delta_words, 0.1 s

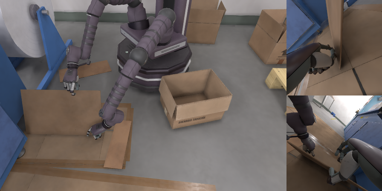R -406 821 837, 0 96 -27, 0 -27 -96, 27, tips 15 12 122, 15 72 122, 6 35 80, -9 32 71, -22 32 63. L -282 1072 692, -9 100 -2, 99 9 9, 0, tips 34 -89 106, 29 -118 140, 6 -32 67, -9 -29 61, -21 -30 57. Camera 1081, 0 71 71, 100 0 0

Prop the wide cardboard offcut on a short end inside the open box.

R right 2 up 24 near 52 tipaway 0 close 1t501500500i500499500m500500500r500500499l500500499 L down 2 away 4 cw 1t500500500i505503500m500500500r500500500l500500500
